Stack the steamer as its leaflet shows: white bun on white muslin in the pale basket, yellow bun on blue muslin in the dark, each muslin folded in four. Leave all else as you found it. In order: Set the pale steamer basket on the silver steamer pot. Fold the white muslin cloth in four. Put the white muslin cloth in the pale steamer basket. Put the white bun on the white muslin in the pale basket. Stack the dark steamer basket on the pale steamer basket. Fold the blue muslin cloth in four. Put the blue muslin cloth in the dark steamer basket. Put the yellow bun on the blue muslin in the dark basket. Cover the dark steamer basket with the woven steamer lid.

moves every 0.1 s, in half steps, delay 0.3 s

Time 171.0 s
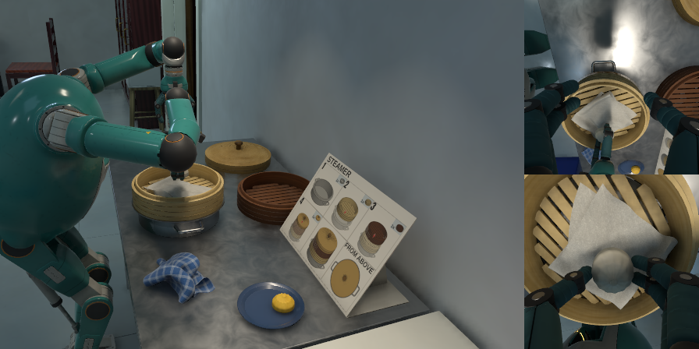C525 R443650563500600500508500400045t500469645i512531647m488531647e456604490 L433620610500600500596500527079t500549645i512453647m488453647e403579677

R502552501
R500556500
R501548498
R500532500
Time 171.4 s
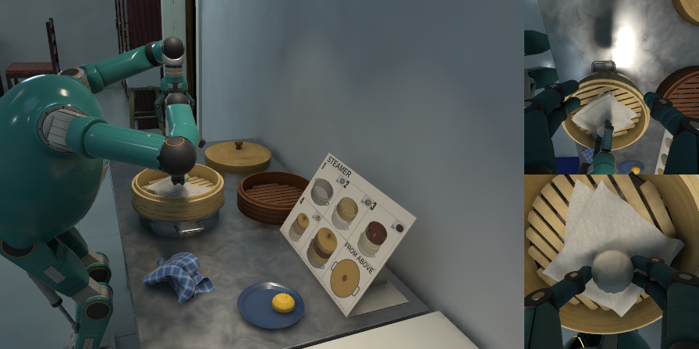C525 R443654563500600500509500400044t500469645i512531647m488531647e456606490 L433619610500600500596500527079t500549645i512453647m488453647e403579677

R500516500
hold
hold
hold
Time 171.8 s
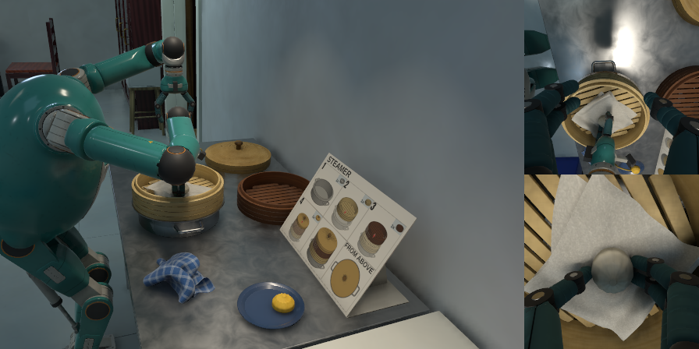C525 R443664563500600500509500400044t500469645i512531647m488530647e455612489 L433619610500600500596500527079t500549645i512453647m488453647e403579677

R500500500t500504499i500497499m500497499
Rt500497500i500504500m500503500
Rt500489500i500511500m500511500
Rt500487500i500512500m500513500
Rt500489500
Ri500505500
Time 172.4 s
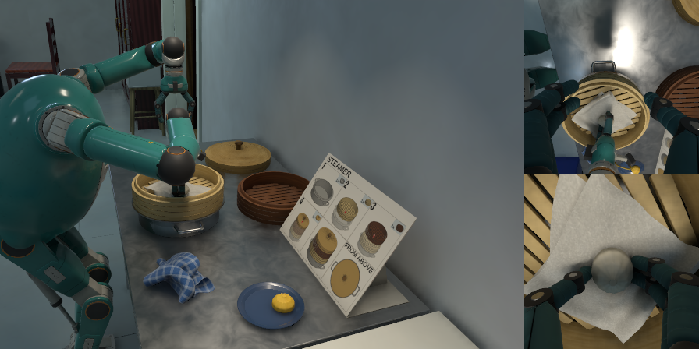C525 R443665563500600500509500400047t500468645i512532647m488532647e455612489 L433619610500600500596500527079t500549645i512453647m488453647e403579677

hold
hold
hold
hold
R500480500t500509500i500492500m500491500 L500480500t500492500i500508500m500508500e493474496
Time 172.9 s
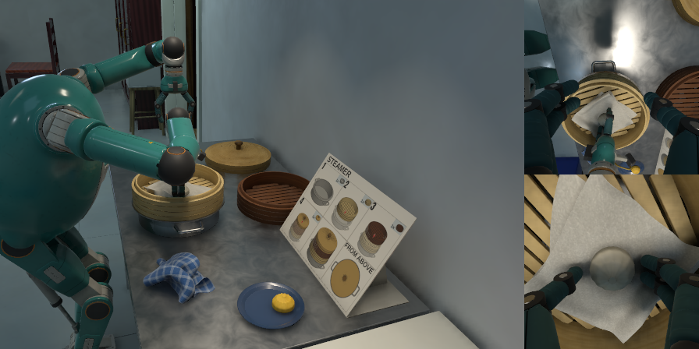C525 R443665563500600500509500400071t500455645i512543647m488543647e455612489 L433619610500600500596500527079t500549645i512453647m488453647e403579677

R500456500t500504500i500498500m500497500 L501458503500502500500t500488500i500511500m500512500e485452495
R500434500t500513499i500490499m500491499e501480503 L509442511501506498500t500489500i500511500m500512500e480450496
R499426502t500505500i500495500m500495500e505458506 L519446527501514496500t500498500i500501500m500501500e475458500
R497446501500500500500t500505500i500495500m500495500 L539488554504528493500t500493499i500506499m500506499e479490521
R500470500t500504500i500496500m500496500 L558530577506542489500t500497500i500504500m500504500e484528539
